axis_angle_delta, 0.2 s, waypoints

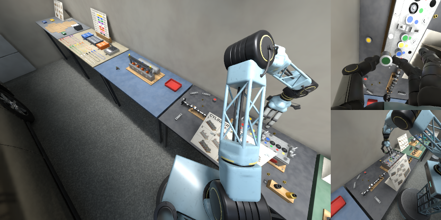R 677 -263 241, 1 1 -100, -98 19 -1, 29, tips 0 -27 176, 30 95 176, 0 25 178, -30 95 176. Base. Camera 8 228 938, 54 20 -82, 35 -94 0

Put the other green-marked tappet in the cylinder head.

position: -4.0 -4.3 -0.8; rotation: -0.03 0.12 -0.99 4.1; gripper: 1.4; thumb: 0.0 0.9 -0.3; index: 0.0 0.0 0.0; middle: 0.0 -1.4 -0.5; ring: 0.0 0.0 0.1
base: 0.0 0.0 0.0
